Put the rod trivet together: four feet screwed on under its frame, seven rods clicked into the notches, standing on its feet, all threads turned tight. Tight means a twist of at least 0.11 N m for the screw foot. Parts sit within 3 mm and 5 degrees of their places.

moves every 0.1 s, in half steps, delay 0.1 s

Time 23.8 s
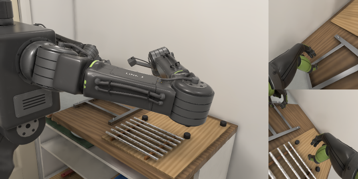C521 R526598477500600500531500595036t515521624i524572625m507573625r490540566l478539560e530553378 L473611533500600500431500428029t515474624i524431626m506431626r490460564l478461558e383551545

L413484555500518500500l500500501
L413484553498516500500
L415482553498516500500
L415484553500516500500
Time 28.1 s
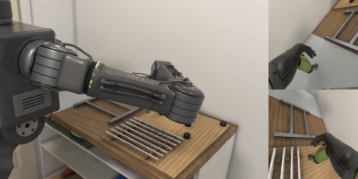C521 R515612493500600500475500597036t515521624i524572625m507573625r490540566l478539560e531562394 L424603564500600500411500454028t515475625i523432626m506431626r490460566l479461559e328544535

R519498506500532500500e502494502
R519498506500534500500
R521498507500534500500
R519500506500534500500
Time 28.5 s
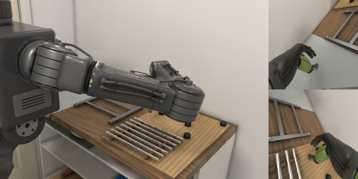C521 R519612494500600500499500600036t515521624i524572625m507573625r490540566l478539560e531561395 L424603564500600500411500454028t515475625i524432626m506431626r490460566l479461559e328544535

R519498506500534500500
R519498506500532500500
R521498507500532498500
R519498506500532498500
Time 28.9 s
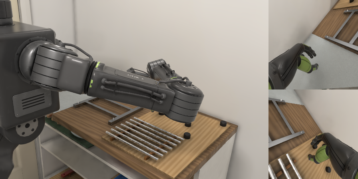C521 R524612496500600500524500597036t515521624i524572625m507573625r490540566l478539560e531562396 L424603564500600500411500454028t515475625i524432626m506431626r490460566l479461559e328544535

R515498505500528500500
R512498503500520500500
R508498500500512500500
hold
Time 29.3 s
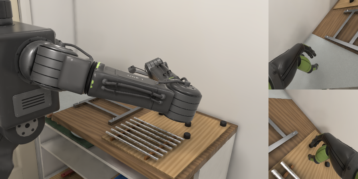C521 R527612498500600500543500590036t515521624i524572625m507573625r490540566l478539560e530563399 L424603564500600500411500454028t515475625i524432626m506431626r490460566l479461559e328544535

hold
hold
R509498514
R520498529500498498500
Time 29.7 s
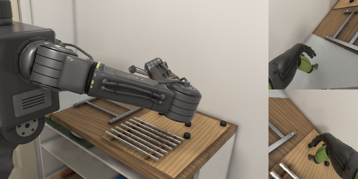C521 R528612498500600500545500589036t515521624i524572625m507573625r490540566l478539560e530563399 L424603564500600500411500454028t515475625i524432626m506431626r490460566l479461559e328544535

R525498534
R524496532e499490533
R514496519e500492520
hold
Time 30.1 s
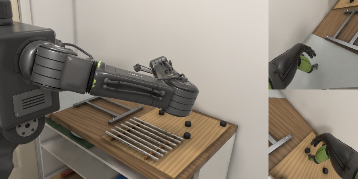C521 R533612505500600500544500590036t515521624i524572625m507573625r490540566l478539560e530563406 L424603564500600500411500454028t515475625i523432626m506431626r490460566l479461559e328544535

hold
R501498496500500500500
hold
hold
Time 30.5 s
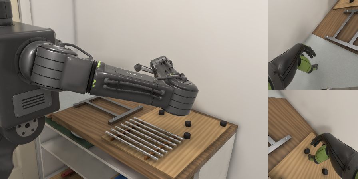C521 R533612505500600500544500590036t515521624i524572625m507573625r490540566l478539560e530563406 L424603564500600500411500454028t515475625i523432626m506431626r490460566l479461559e328544535

R498514498
R498530498
R498538498
R500534498
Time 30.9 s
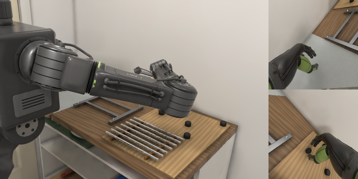C521 R533617506500600500544500590036t515521624i524572625m507573625r490540566l478539560e529564407 L424603564500600500411500454028t515475625i524432626m506431626r490460566l479461559e328544535

R500530498
R498522498
R499512496
hold
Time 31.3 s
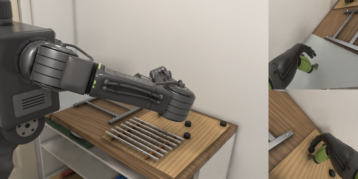C521 R533623506500600500544500590036t515521624i524572625m507573625r490540566l478539560e529567407 L424603564500600500411500454028t515475625i524432626m506431626r490460566l479461559e328544535

hold
Rt500506500i500495500m500495500
Ri500490500m500490500
Ri500493500m500496500
Rt500505500i500495500m500495500
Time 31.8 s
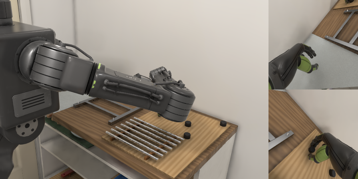C521 R533623505500600500544500590029t515524625i524568625m507568625r490540566l478539560e529567407 L424603564501600500411500454028t515475625i523432626m506431626r490460566l479461559e328544535

Rt500505500i500497500
Rt500506500i500498500
Rt501508498i500497499m499498499r500500499
Rt502518495i499492498m499494498r500500497l501500498
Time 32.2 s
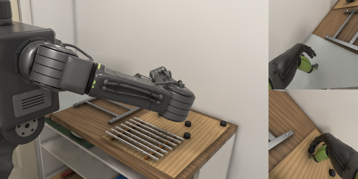C521 R533623505500600499544500590022t515526625i524563625m507564625r490540566l478539560e529567407 L424603564501600500411500454028t515475625i523432626m506431626r490460566l479461559e328544535

Rt502523492i498489496m499490496
Rt502519494i498490497m500491497r500500497l501500497
Rt501515496i499491497m500493497r500500497
Rt501514496r500500497l501500498
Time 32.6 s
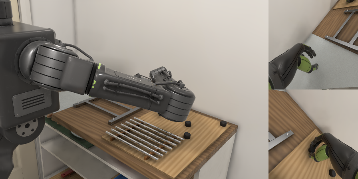C521 R533623505500600500544500590017t515530624i524562625m506562625r490540564l479539558e528567407 L424603564500600500411500454028t515475625i524432626m506431626r490460566l479461559e328544535

R498496498r500500497l500500498
R498476498t501513497i498492498m500494498r500500497l500500498
R498454502i498493498l500500498
R483444511t501512497m500495498r500501497l500501498
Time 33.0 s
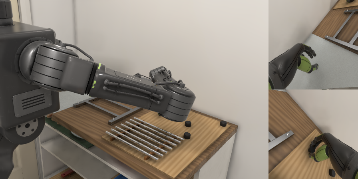C521 R533621505500600499544500590018t515529624i524562625m506562625r491540560l479539555e529567407 L424603564500600500411500454028t515475625i524432626m506431626r490460566l479461559e328544535

R462450525500498500500t501511497i499494498l500501498
R438468542500496500500t501510497i499495498m500496498l500501498
R424488551500496500500t501509498m500496499r499501499e485500562
R416496556500494500500i499495499l500501499e479502569
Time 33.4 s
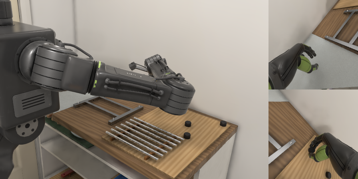C521 R528612509501600500543500590018t515529624i524562625m506562625r491541557l479540552e528564412 L424603564500600500411500454028t515475625i524432626m506431626r490460566l479461559e328544535

R418498556t501513496i499493498m500495498r499502499e475504570
R416498556500496500500
R419496554500494498500t501512497
R419496554502494500500
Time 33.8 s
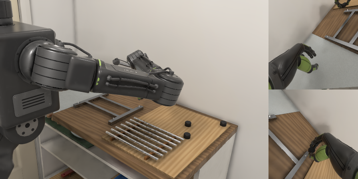C521 R508612524500600499540500592018t515529624i524562625m507562625r490542556l478542551e523565428 L424603564500600500411500454028t515475625i523432626m506431626r490460566l479461559e328544535

R419498554502496500500
R416500556502496500500e450500573
R418498556500496500500e446494570
R419496554500496500500e441496567
